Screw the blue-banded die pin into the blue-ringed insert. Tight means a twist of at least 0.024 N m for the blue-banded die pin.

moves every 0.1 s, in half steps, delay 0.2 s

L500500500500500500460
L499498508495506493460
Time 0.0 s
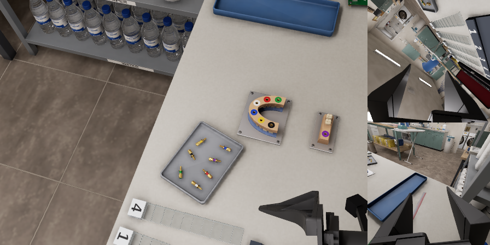C562 R551658436404525485477469592075 L513656285403521512503559419075

L498498520484516484460
L497500546474524477471
L496508574469528474500
L495516598465532474500
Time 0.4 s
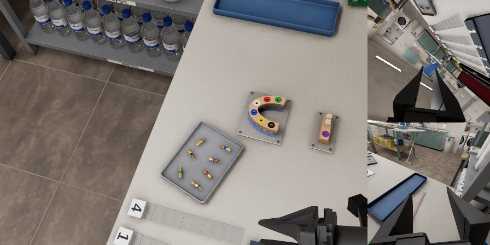C562 R551658436404525485477469592075 L512656288405528516502553416015

L496524612462534476500
L494530614462534480500
L494534612462534482500
L493536602460536484500
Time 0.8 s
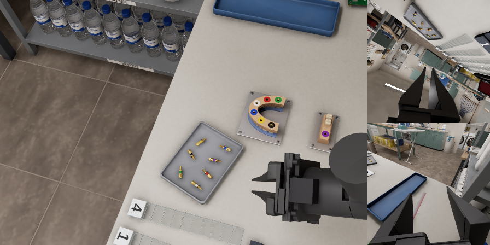C562 R551658436404525485477469592075 L511658307416548527489533406014

L494536590460536484500
L495534568461536486500
L495528544465532490500
L496520522475524493500
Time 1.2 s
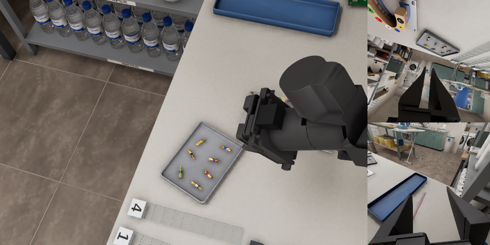C562 R551658436404525485477469592075 L510664324427562530472513405014

L497512508486512496500
L500504502
hold
hold
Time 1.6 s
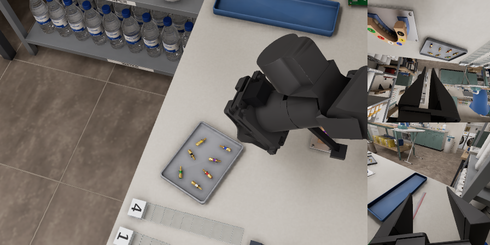C562 R551658436404525485477469592075 L509668329436571529458498409014

L494512501
L485526504500502498500
L481538506502502496500
L479542506
L481540506502502498500
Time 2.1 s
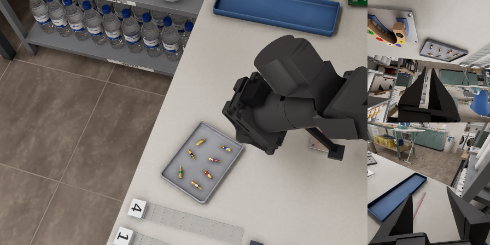C562 R551658436404525485477469592075 L508670330436571529457498410014

L485536504
L491524505
hold
L500504502
